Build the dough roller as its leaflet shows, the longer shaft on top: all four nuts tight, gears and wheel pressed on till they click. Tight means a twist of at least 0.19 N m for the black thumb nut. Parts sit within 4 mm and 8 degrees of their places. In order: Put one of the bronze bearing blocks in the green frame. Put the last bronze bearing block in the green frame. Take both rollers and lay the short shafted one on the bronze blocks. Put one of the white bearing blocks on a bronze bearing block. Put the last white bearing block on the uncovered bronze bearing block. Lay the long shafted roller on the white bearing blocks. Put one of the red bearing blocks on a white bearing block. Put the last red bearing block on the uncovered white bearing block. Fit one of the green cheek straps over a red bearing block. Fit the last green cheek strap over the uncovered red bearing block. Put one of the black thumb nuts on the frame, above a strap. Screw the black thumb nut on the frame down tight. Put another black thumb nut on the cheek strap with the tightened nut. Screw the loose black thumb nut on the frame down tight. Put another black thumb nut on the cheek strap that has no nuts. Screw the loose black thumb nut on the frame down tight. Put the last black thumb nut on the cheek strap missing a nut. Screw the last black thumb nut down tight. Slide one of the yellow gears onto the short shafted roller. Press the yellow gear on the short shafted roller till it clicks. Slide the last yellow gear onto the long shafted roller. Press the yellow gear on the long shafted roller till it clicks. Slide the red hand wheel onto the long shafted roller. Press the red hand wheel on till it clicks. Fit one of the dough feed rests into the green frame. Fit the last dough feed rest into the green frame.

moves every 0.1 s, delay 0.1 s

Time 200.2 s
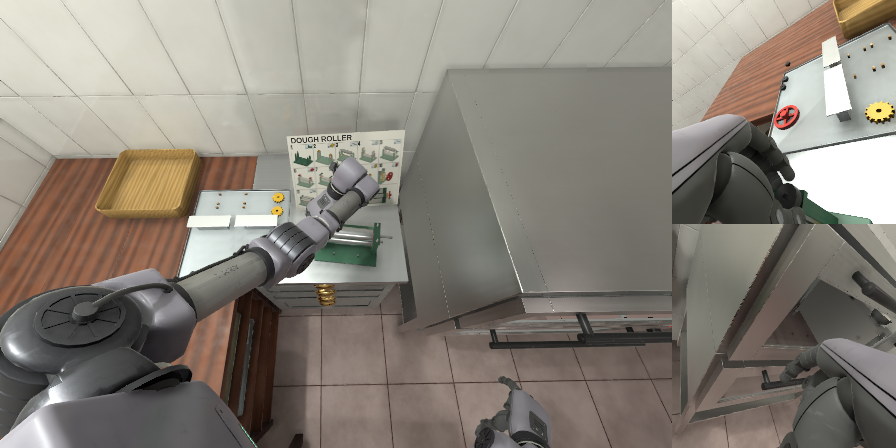C565 R588683222500600500569500572062t515494624i525599625m505544574r489540566l473537559e512655154 L483701354500600500587500550025t515473624i522433625m505433625r489460566l473463560e472631297 E543563

Lt500501500i500504500m500504500
Li500504500m500504500
Li500504500m500504500
Li500505500m500499500
Li500501500m500501500
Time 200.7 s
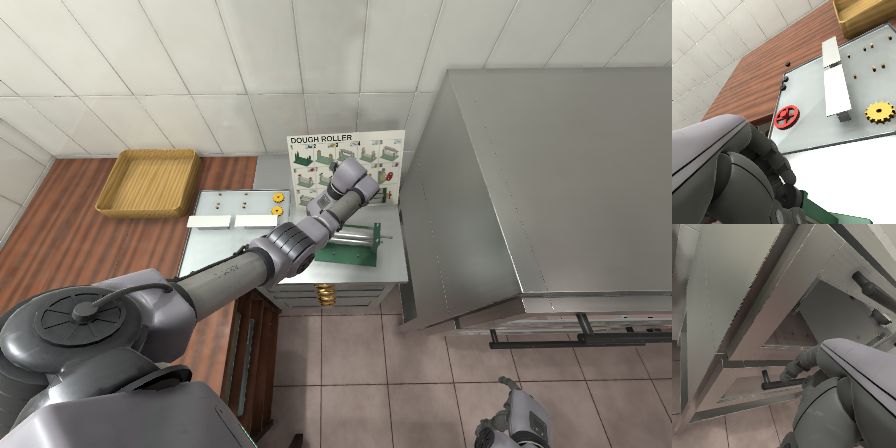C565 R588683222500600500569500572062t515494624i525599625m505544574r489540566l473537559e512655154 L483701354500600500587500550021t515474624i522439625m505438625r489460566l473463560e472631297 E543563

Lt501483496i499507497m500507497r500500499l500500499
Lt503471490i499513494m500514494r500500497l500500497
Lt502474491i499513495
Lt503472489i499514494m500514493r500500497
Lr500500497l500500498
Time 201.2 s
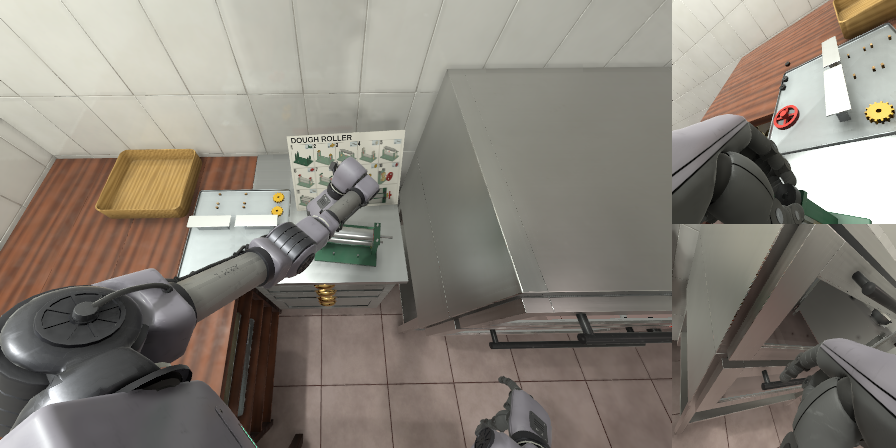C565 R588683222500600500569500572062t515494624i525599625m505544574r489540566l473537559e512655154 L483701354500600500587500550016t516471624i522440625m505439625r489460564l473462557e472631297 E543563

Lt502472489l500500498
L501500500500504500500r500500497l500500498
L501500500500523500500i499514495r500500497l500500498
L501500500500543499500
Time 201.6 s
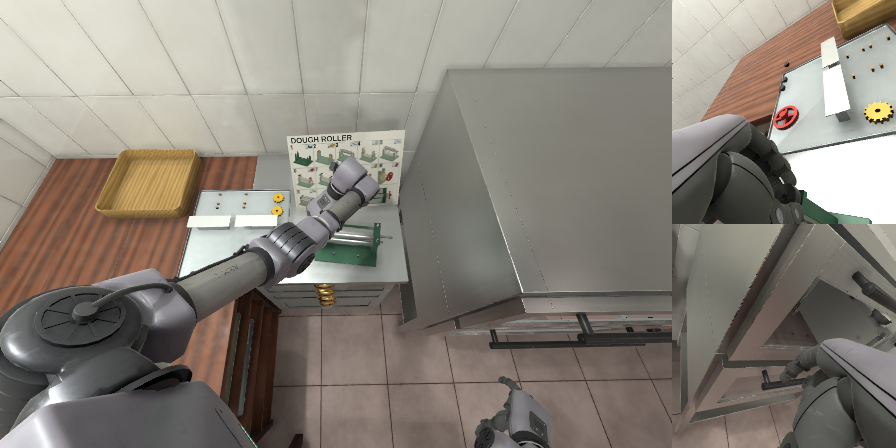C565 R588683222500600500569500572062t515494624i525599625m505544574r489540566l473537559e512655154 L483701354500600500588500548016t516470624i522440625m505439625r489460561l473463555e472631296 E543563

L501500499500552500500t503471488i499515494m500516493r500499497l500499498
L501500499501554500500t504467485i499518493m500518491l500499498
L500500498501555500500t504463482i498520492m500519490
L500500498500555500500t504462481i498521491m500520489r500499499l500499499
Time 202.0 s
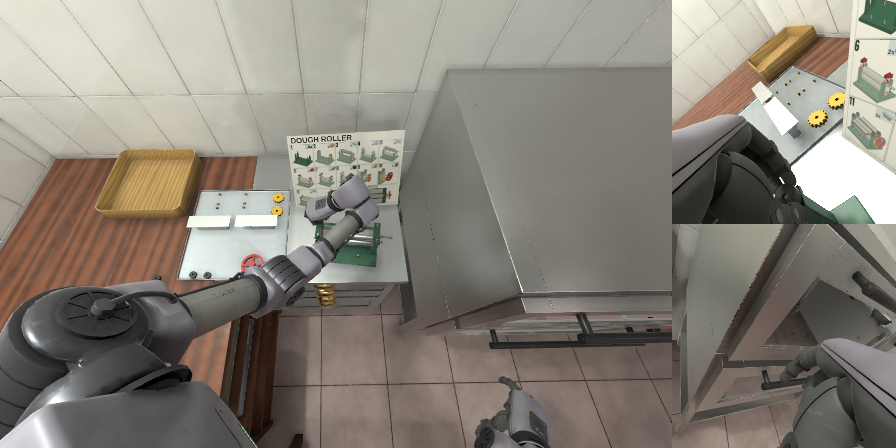C565 R588683222500600500569500572062t515494624i525599625m505544574r489540566l473537559e512655154 L484701354501600500598499480016t516470624i522440625m505439625r488459557l473462553e465644280 E543563

L499501498500552500500l500499499
L499501498501551500500r500498499
L498500498501552500500
L497500498500551500500
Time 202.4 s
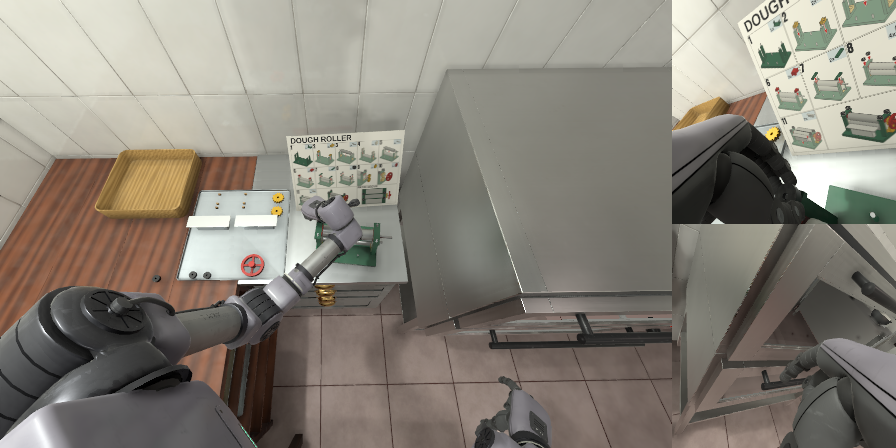C565 R588683222500600500569500572062t515494624i525599625m505544574r489540566l473537559e512655154 L484701354500600500554500416015t517469624i522440625m505439624r488458556l472461551e451653265 E543563

L497500498500550500500
L497500498500548500500
L497500499500549500500t500463481i498522490m500519490l500499500
L496500499500546499500
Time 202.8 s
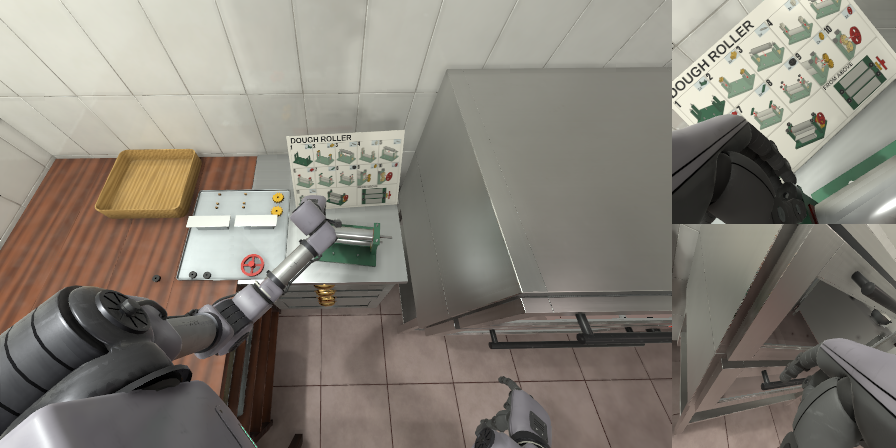C565 R588683222500600500569500572062t515494624i525599625m505544574r489540566l473537559e512655154 L484701354500600500483500401015t519469623i522439625m505439624r488457556l472461551e434656262 E543563

L496500499500545499500
L496500500500544500500t498464482i498524489
L497500500499540500500
L497500500499535500500t495464482
